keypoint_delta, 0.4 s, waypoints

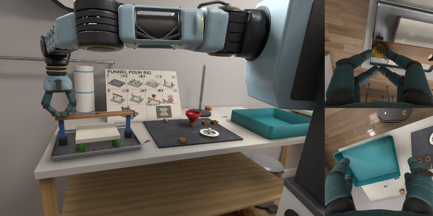R 573 49 847, 0 100 0, -100 0 -3, 112, tips 19 -66 131, 19 66 131, -19 66 131, -19 -66 131. L -343 205 616, 0 100 0, 85 0 52, 23, tips 18 20 130, 19 -19 131, -19 -8 126, -19 8 127. Base. Camera 338, 1 26 97, 100 -6 0

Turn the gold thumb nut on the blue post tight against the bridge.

R500500500500500500500500500 L500500502513500509486500490t501508501i500492500m500483504r500517504
